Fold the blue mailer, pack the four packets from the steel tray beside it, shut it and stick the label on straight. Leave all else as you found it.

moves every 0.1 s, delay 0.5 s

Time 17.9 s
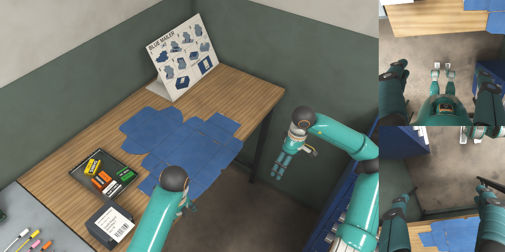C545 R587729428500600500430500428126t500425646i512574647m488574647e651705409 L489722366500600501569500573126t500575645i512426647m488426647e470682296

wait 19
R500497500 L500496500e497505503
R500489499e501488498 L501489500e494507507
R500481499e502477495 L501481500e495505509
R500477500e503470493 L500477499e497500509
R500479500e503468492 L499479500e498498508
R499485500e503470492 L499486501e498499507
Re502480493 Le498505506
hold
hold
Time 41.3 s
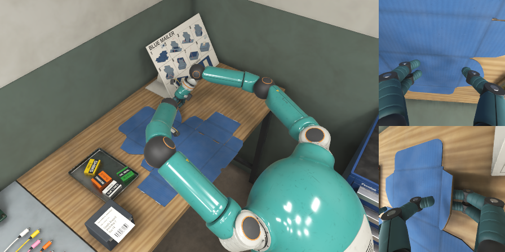C545 R476755529446582483547546575025t500478629i512520631m488520630e579713517 L469751480472592526439504421080t500549646i512451647m488452647e478673395

R500502501496503500500 L549503476504500505500e506501511
R500501501496503501500 L547503476504499505500e510502517
R500501501496502501500 L543502478504499504500e512503519
R500501501 L526501487503499502500e508502513
R500501500
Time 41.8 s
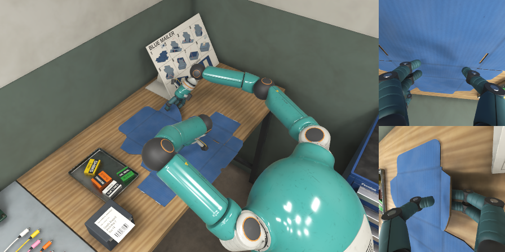C545 R476756529444580479549552570025t500478630i512520631m488520630e578715517 L496752468463586535438506421080t500549646i512452647m488452647e478670392

hold
L499501500
hold
hold
R501500499
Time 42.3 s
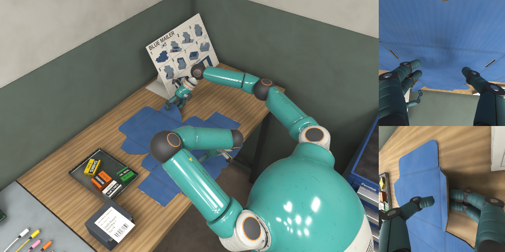C545 R476756530443579477551556565025t500478630i512520631m488520630e579716517 L513752459458581540439507421080t500549646i512452647m488452647e482671398

hold
R501500500
hold
hold
Rt500502500i500499500m500499500
R500500500499500501500t500506500i500495500m500495500 L500502500
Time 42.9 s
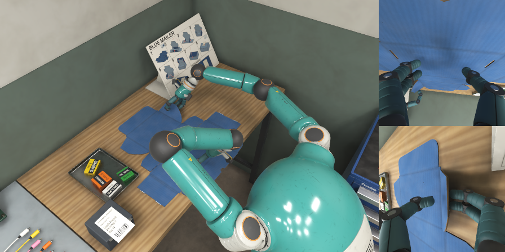C545 R476756530443579477551556565025t500478630i512520631m488520630e579716517 L512753459458582540439507421080t500549646i512452647m488452647e482671398

R501501501497500502500 L501505500
R501501501496500503500i500495500m500495500 L501507501
R500500501496500503500t500503500i500495500m500495500 L501507501
R500501501497500503500i500495500m500495500 L501507501
R501501501497500503500t500503500i500495500m500495500 L500507500
R501501501496500503500t500504500i500495500m500495500 L500507501
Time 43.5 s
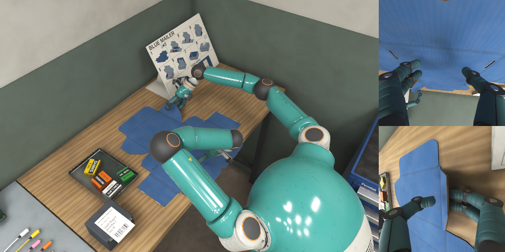C545 R477756530442578476550558564017t500483630i512517631m488517631e580716517 L512753459458582540439507421080t500549646i512452647m488452647e482672399

R501501501496500503500t500504500i500495500m500495500 L501507501
R501502501496500503500t500504500i500494500m500495500 L501508501
R501501502497500502500t500504500m500495500 L500511500t500499500i500499500
R500501502498500501500t500500499i500499500m500499500 Lt500498500
Rt500504497i500496497m500497498
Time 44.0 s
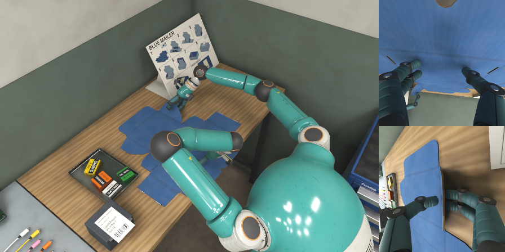C545 R477756530438573471547564561008t500486630i512511631m488511631e581719518 L513757460458582540439507421080t500549646i512452647m488452647e482674401

Rt500509493i500493494m500494495 Li500498501
Rt500512491i500490493m500491493 Lt500497501i500498501
Rt500511492m500492494 Li500497501
Rt500511493i500490495m500491495 Lt500496501
L500511500
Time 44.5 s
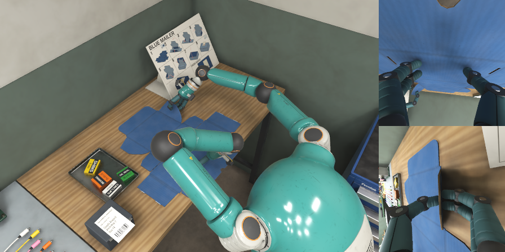C545 R477757530435569467544569557001t500489630i512507632m488507631e582721518 L513757460457581541439507421081t500551645i512453646m488452647e482674402

R499500501 Li500497501
Lt500496500
Lt500495500i500496501
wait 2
R500492499505497499500 Lt500494501i500496502
R502483496510495498500 Li500495502
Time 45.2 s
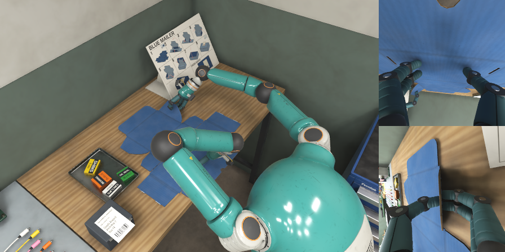C545 R477757530435569467545569557000t500491629i512506630m488506630e582721518 L513757460457581540439507421081t500551645i512453646m488452647e482674402

R503478494512493498500
R505477494511492498500 Li500495501
R509474492510490501500
R513470490509487504500
R518470489507485506500e520487505 Lt500494501i500495501
R519473488506485506500 Lt500493500
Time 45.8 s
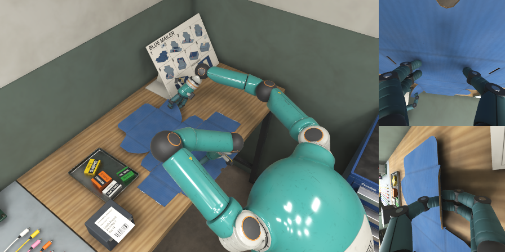C545 R478752529438573471543562566000t500491629i512506630m488506630e583716518 L513757460458581541439508421080t500550645i512453647m488452647e482674401

R521477487507484506500 Li500494500
R521483487507484505500
R522484486509485504500
R522487486510485503500
R522489485511485502500
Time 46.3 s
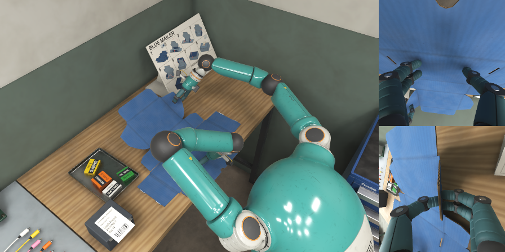C545 R485737524439574472523551583000t500491629i512506630m488505631e591709521 L513757460458581541439508421080t500550646i512453647m488452647e482673402

R522491485511486502500
R522494485512486503500
R522496485512486505500
R522499484511487506500
R522501484511488506500e527495499
